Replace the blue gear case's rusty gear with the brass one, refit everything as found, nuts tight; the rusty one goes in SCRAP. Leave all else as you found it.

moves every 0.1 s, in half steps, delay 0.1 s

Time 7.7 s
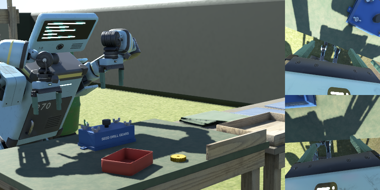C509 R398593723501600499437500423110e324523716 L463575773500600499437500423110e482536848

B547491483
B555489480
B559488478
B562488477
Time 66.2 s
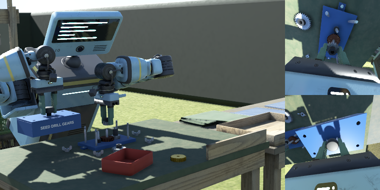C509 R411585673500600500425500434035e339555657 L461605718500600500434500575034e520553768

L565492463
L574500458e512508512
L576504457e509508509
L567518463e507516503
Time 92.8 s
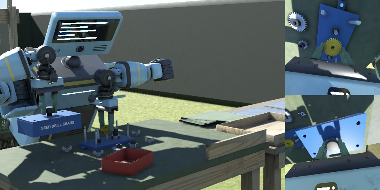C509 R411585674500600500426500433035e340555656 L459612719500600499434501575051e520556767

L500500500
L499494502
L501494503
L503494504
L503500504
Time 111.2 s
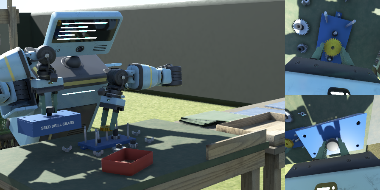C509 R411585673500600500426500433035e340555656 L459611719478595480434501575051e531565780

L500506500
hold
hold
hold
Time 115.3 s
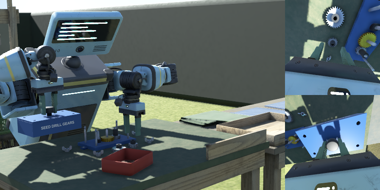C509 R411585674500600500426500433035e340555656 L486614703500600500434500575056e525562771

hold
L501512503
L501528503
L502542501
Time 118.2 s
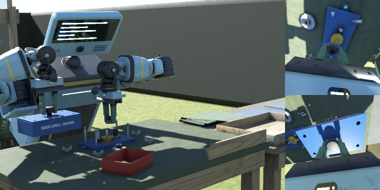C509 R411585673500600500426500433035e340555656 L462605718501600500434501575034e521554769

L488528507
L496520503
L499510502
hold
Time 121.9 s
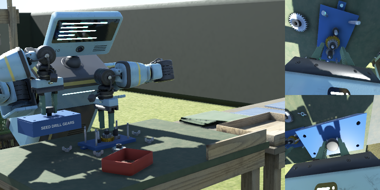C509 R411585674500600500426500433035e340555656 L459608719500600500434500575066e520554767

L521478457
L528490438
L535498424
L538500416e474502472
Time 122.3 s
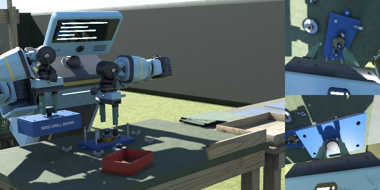C509 R411585674500600500426500433035e340555656 L464604708500600500434500575072e517555763

L537506420498500499500
L531514431
L523530449
L515542469
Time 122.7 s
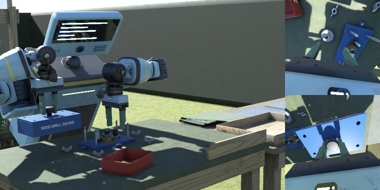C509 R411585673500600500426500433035e340555656 L471606692500600500434500575072e512557757

L507538486
L503528495
L500516500
L499508502
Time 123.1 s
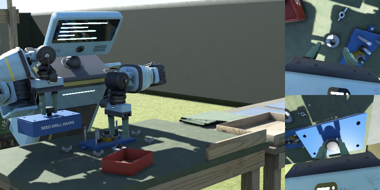C509 R411585673500600500426500433035e340555656 L473613688500600500434500575072e511561756

hold
L500500500
hold
hold
L500512500
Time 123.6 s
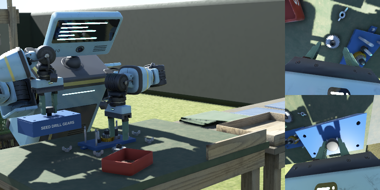C509 R411585673500600500426500433035e340555656 L473614688500600500434500575072e511561756

L500528500
L501542503e503516499
L502548501e503520499
L502542501e503522499
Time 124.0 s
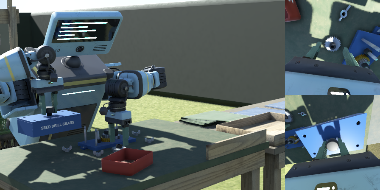C509 R411585674500600500426500433035e339555656 L473622688500600500434500575072e512565756

L500528500e501516498
L500514500e500504500
L499508502
hold
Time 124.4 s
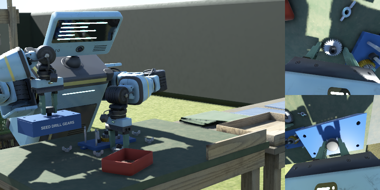C509 R411585673500600500426500433035e340555656 L473626688500600500434500575072e512567756

hold
hold
L500498500500500500460
L500498500500500500460
L500498500500500500460
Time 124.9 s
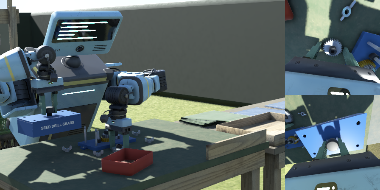C509 R411585674500600500426500433035e339555656 L473627689500600500434500575065e512567756

L500500500500500500460
L500500500500500500490
L500500500500500500490
L500500500500500500490
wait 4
L500484500
L500464500
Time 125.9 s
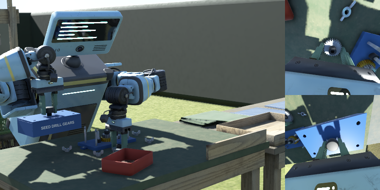C509 R411585674500600500426500433035e339555656 L473626688500600500434500575052e512567756

L497434501
L494414508
L485414517
L474430527e499456511
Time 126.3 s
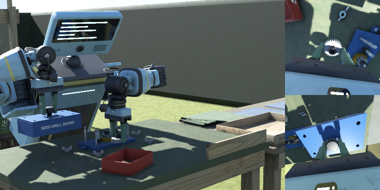C509 R411585673500600501426500433035e339555656 L472614689500600500434500575052e512561756

L460456541
L450476553
L440492564
L433500570e505488509
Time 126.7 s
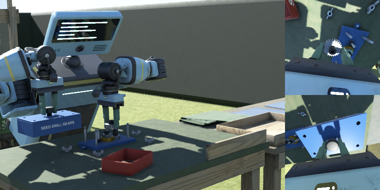C509 R411585673500600501426500433035e339555656 L463603699501600500434501575052e513554759

L439508562e500488504
L454516549
L473524529
L488528512
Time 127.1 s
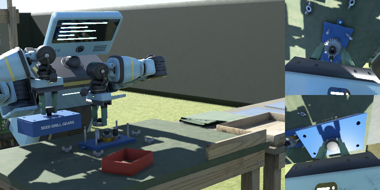C509 R411585674500600500426500433035e340555656 L452605710501600499434501575052e512553759

L496518503
L500508500
hold
L500500500
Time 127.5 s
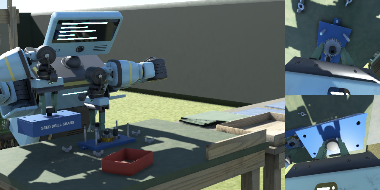C509 R411585673500600500426500433035e340555656 L450609712500600500434500575052e512555759

hold
hold
L499502502
L499504502
L499508502
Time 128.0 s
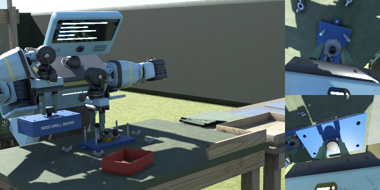C509 R411585673500600500426500433035e340555656 L450610712500600500434500575052e513556759

L499512502
L502512501
L500512500
hold
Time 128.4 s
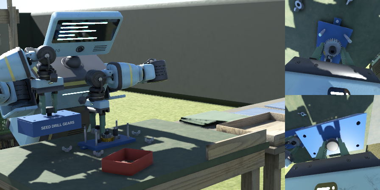C509 R411585673500600500426500433035e340555656 L450613712500600500434500575052e513557758

hold
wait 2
L499508502
L499520502
L500526500
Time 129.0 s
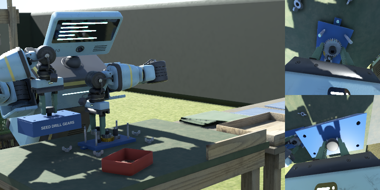C509 R411585673500600500426500433035e340555656 L450615712500600500434500575052e513559758

L500522500
L500516500
L500510500
L500506500
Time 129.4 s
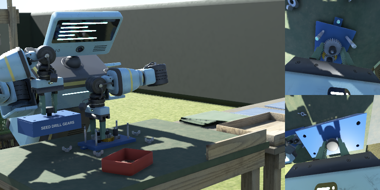C509 R411585673500600500426500433035e340555656 L450619712500600500434500575052e513561758

hold
hold
L500504500500500500511
L500502500500500500516
hold
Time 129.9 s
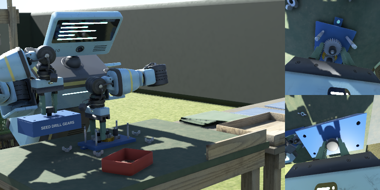C509 R411585674500600500426500433035e340555656 L450620712500600500434500575062e513561758

hold
hold
L501496503
L501484503
R501496503 L500468500
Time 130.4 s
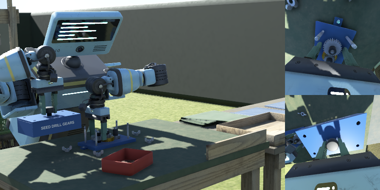C509 R411585673500600500426500433035e340555656 L450619712500600500434500575068e513561758

R510496512 L500446500e496466505
R523494522 L503430504e497458510
R542494538 L515436514e510466520
R558494555 L532452526e523478531
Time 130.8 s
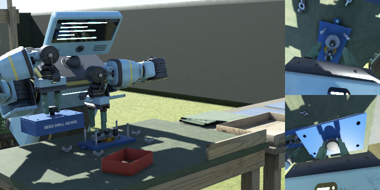C509 R415585677500600500426500433035e342554656 L451607713500600500434500575068e513554759

R569494564 L551470542e539486548
R572496568 L566488556e556498567
R573494569 L574496563
R574494572500500500500 L577500566
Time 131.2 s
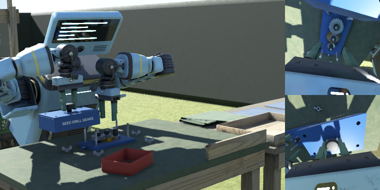C509 R431585693500600500426500433035e365546655 L465601724500600499434501575068e525552774

R574494572 L579500567
R574494572e598472527 L580500565e547512596
R573494569e593472534 L578500564e540514601
R570496567e588478538 L575500565e533514602
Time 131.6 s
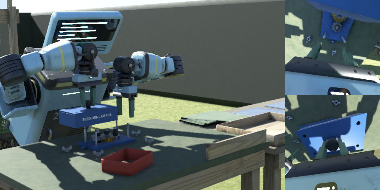C509 R448585709500600500426500433035e387541661 L483601738500600499434501575068e535555796

R563500562e579486538 L571500561
R553506550e566494534 L563500553
R533518532500500500500e541502520 L546500538
R515530514e522512506 L529500523
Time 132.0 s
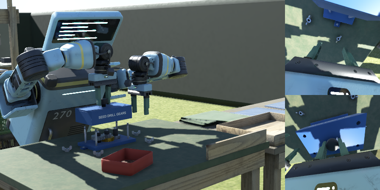C509 R459587720500600500426500433035e401540668 L497601750500600499434501575068e539559814

R504542502e510516498 L513500511
R500548500 L506500505
R498546499
R500540500
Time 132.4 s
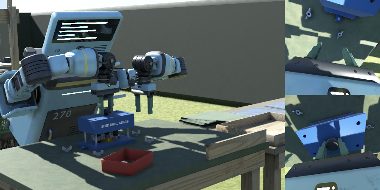C509 R460598720500600500426500433035e403544667 L499602752501600500434501575068e539559817

R500528500
R497512501
R497502501
hold
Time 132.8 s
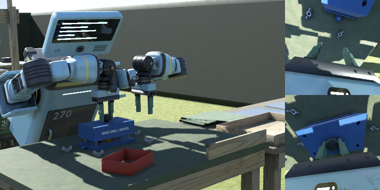C509 R460603720500600500426500433035e404547666 L499602752501600500434501575068e539559817

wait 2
R500498500
R501504498
R501508498
R500510500
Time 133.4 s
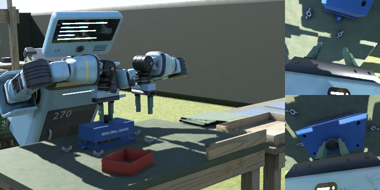C509 R460604720500600500426500433035e404548666 L499601752501600500434501575068e539559817

hold
hold
hold
R500504500
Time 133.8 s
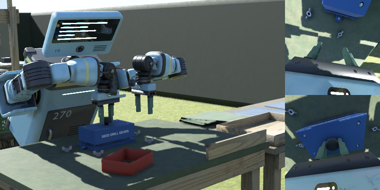C509 R460605720500600500426500433035e404548666 L499601752501600500434501575068e539559817

R500510500
R500512500
R500506500
R500502500
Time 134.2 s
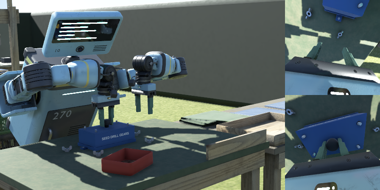C509 R460608720500600500426500433035e404550665 L499601752501600500434501575068e539559817

hold
hold
R499502502500502500520
R499500502500502500525
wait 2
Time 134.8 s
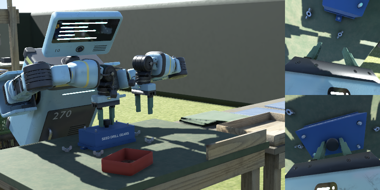C509 R460608720500600500425500434058e404550665 L499602752501600500434501575068e539559817

hold
R502498501 L499500497500496500482
R502486501 L502500487500484500500
R498470499500498500500 L504498473500468500500
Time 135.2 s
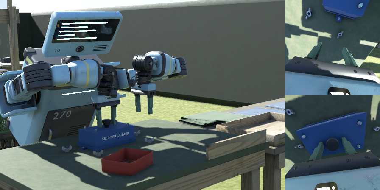C509 R460608720500600500425500434060e405550666 L498602751501600500433501574060e539559817

R495458496500496500500e489474504 L505498462500444500500
R489454490500490500490 L506500456500426500500
R474464481500480500500 L507500454499418502500
R455482469500472500500 L505500453497418501500e492484467
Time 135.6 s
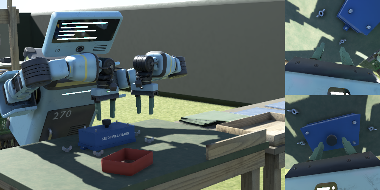C509 R458599719500600500429500429051e400545665 L500601743500600500407500536050e538557808

R437494456500466500500 L505500453498416499500
R426498446500464500500 L505498453500416500500
R419500443500464500500e404516465 L505500453500418500500
R419502443500466500500 L507502452500418500500
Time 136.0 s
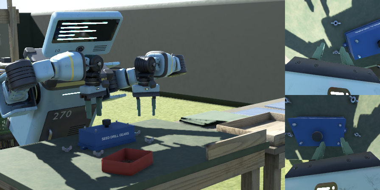C509 R444597709500600500450500414050e382549657 L501601732500600500404500473050e536554800

R424504445500466500500 L507506454500416500500
R431510451500464500500 L506512456498416499500e487488467
R444524460499464502500 L505522462498416499500
R457542470497466501500 L505530471500418500500
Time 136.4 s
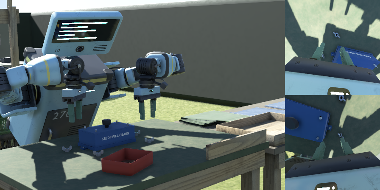C509 R428599697501600500474501403050e363556653 L502603723500600500438500421050e534553793

R474558481500468500500 L503540479500424500500
R486564489500472500500 L503542486500434500500
R494552495500482500500 L501538494498458499500e500506496
R498534499500492500500 L500528500498482499500
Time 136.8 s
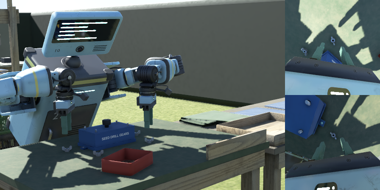C509 R423611693500600500497500400050e357564651 L503612718500600500487500401050e533555790

R499518502 L500514500500494500500
R500508500 L500508500
hold
hold
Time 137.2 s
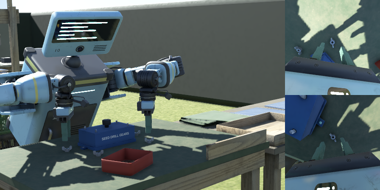C509 R423615693500600500499500400050e357565651 L503615718500600500491500400050e534556790

R500500500
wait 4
R501500498
hold
hold
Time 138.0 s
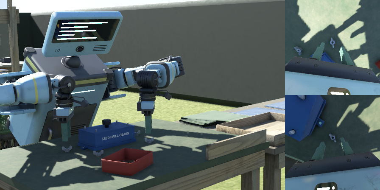C509 R423615693500600500499500400050e357566651 L503615718500600500491500400050e534556790

hold
R500512500 L500512500
R499526497 L502526501
R499540497e500516500 L502540501
R501546498e500514500 L501546498
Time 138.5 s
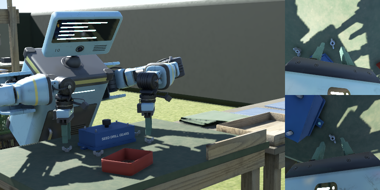C509 R423617693500600500499500400050e357567651 L503618719500600500491500400050e534557790

R500538500 L500538500
R500524500498498499500 L500524500
R500516500 L500516500
R500506500500500500500 L500506500
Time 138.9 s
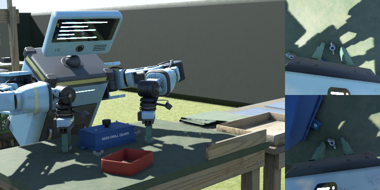C509 R423626693500600500499500400050e357570651 L503626718500600500491500400050e534561789

hold
R500500500
R500500500500500500460 L500498500500500500460
R500500500500500500460 L500498500500500500460
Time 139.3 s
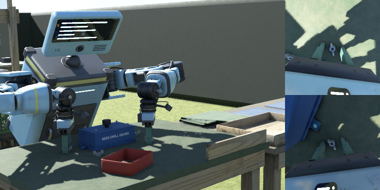C509 R423626693500600500499500400050e357571651 L503627718500600500491500400050e534561789

R500500500500500500460 L500500500500500500460
R500500500500500500467 L500500500500500500473
hold
hold
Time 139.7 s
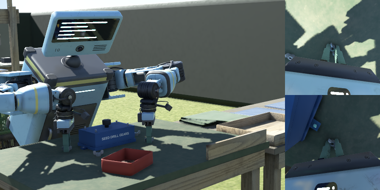C509 R423626693500600500499500400016e357571651 L503626718500600500491500400016e534561789

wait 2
R500486500 L500494500
R500470500500498500500 L500484500
R499458502500492500500 L500472500
R501454503500480500500 L500464500
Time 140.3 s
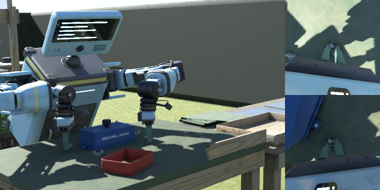C509 R423623692500600500500500400016e357569651 L503625718500600500491500400016e534561789

R503452504500456500500 L498452499500506500500
R503452504500432500500 L496444500500512500500
R504452506500418500500e511478501 L490440502500520500500e497488501
R508454511501414498500e517478502 L485440504500526500500e492466503
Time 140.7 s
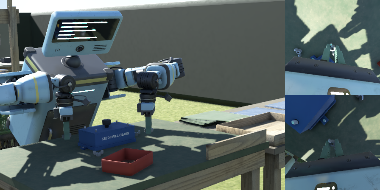C509 R423611693500600500539500408016e359564651 L502613719500600500485500401016e534556790

R512458517501414498500e524486501 L479448506500530500500
R514462522500412500500e533486500 L475458506500532500500
R516474530500412500500e544492501 L471474506500534500500
R522484537500414500500e548494501 L465486508502534501500
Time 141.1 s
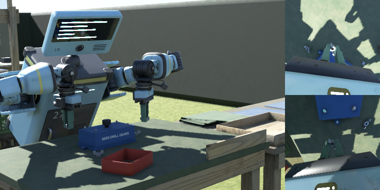C509 R425603697500600500583500444016e363561652 L498603720500600499465500406016e532550790

R524492538501414498500 L456490508500532500500
R523498540500412500500 L451498510500532500500
R525498541501412498500 L454500509500532500500
R525502541501414498500 L461504508502532501500
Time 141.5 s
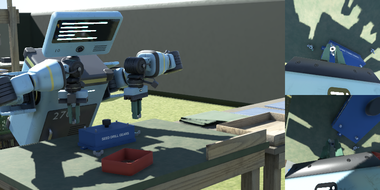C509 R431601706500600500599500516016e379562653 L488601722500600499440500420016e530550786

R526504539501416498500e556504514 L473508505500524500500
R524506538500420500500 L483512503500516500500
R516510528500440500500 L490512502500510500500
R508516515501462498500 L496508500
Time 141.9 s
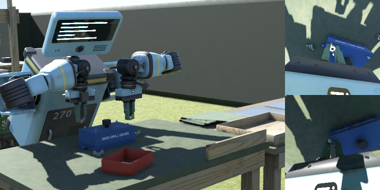C509 R435602714500600500576500565016e388563655 L483603723501600500428500430016e530550785

R504514506501482498500 L498504499
R501508503 L500504500
hold
L500500500
